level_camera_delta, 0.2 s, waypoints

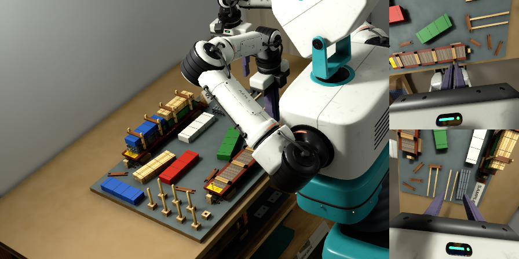R -26 1056 1750, 0 100 0, -84 0 54, 59. L 64 1077 1492, -1 100 -1, 63 1 78, 5. Base. Camera 1203, -9 58 81, 99 15 0

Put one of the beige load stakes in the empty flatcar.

R500500500 L501501504501500500495 B500500500
